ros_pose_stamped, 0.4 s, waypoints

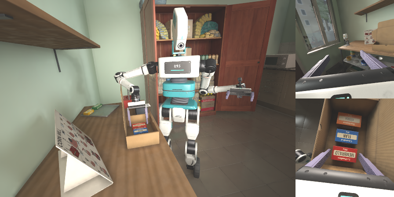R 413 -249 822, 32 19 -93, 50 -86 0, 116. L 217 423 992, 95 -29 -7, -29 -96 -3, 128. Base. Camera 1228 133 1296, -90 -33 -30, -33 94 -6
right_pose: {position: {x: 0.4132, y: -0.2494, z: 0.8219}, orientation: {x: -0.948, y: -0.256, z: -0.181, w: 0.050}}
right_gripper: {position: 0.1158}
left_pose: {position: {x: 0.2166, y: 0.4226, z: 0.9921}, orientation: {x: 0.722, y: -0.117, z: 0.675, w: 0.091}}
left_gripper: {position: 0.1280}
base: {forward: 0.0000, left: 0.0000, turn_left: 0.000}

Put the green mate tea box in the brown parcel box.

right_pose: {position: {x: 0.3953, y: -0.2566, z: 0.8975}, orientation: {x: -0.957, y: -0.234, z: -0.164, w: 0.056}}
left_pose: {position: {x: 0.2163, y: 0.4226, z: 0.9921}, orientation: {x: 0.722, y: -0.117, z: 0.676, w: 0.091}}
base: {forward: -0.0003, left: 0.0001, turn_left: 0.000}
